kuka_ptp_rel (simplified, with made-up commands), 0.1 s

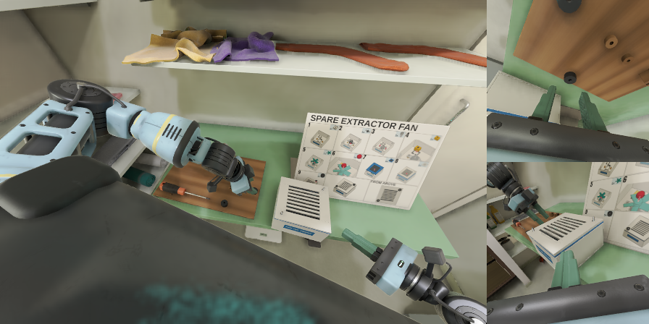R joints -2 29 1 125 -94 54 -56, 368 -167 956, 47 84 -26, 87 -49 0, 0. L joints 105 47 -117 124 52 -47 -142, 426 140 930, 37 -32 -87, 80 59 12, 40. Torso joints 496. Base. Camera 115 32 1418, 61 27 -74, 41 -91 0

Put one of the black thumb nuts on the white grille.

L: PTP_REL {A1 0.37, A2 -0.01, A3 -0.01, A4 -0.89, A5 3.06, A6 0.28, A7 -1.04}
